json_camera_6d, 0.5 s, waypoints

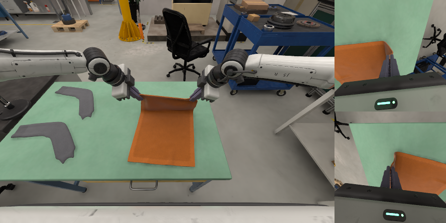R 124 -64 589, -27 29 92, -12 94 -33, 4. L -133 -69 592, 28 30 91, -8 -94 33, 3. Base. Head 0 52. Camera 703, 0 -62 -78
{"right": {"position": [0.124, -0.064, 0.589], "rotation": [0.956, 0.198, 0.215, -0.121, 0.938, -0.326], "gripper": 0.004}, "left": {"position": [-0.133, -0.069, 0.592], "rotation": [-0.956, 0.166, 0.243, -0.079, -0.940, 0.331], "gripper": 0.003}, "base": [0.000, 0.000, 0.000], "head": [-0.001, 0.900]}

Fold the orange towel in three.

{"right": {"position": [0.105, 0.010, 0.575], "rotation": [0.949, 0.276, 0.154, -0.217, 0.923, -0.317], "gripper": 0.004}, "left": {"position": [-0.149, -0.016, 0.595], "rotation": [-0.948, 0.087, 0.306, 0.020, -0.943, 0.332], "gripper": 0.000}, "base": [0.000, 0.000, 0.000], "head": [-0.003, 0.899]}
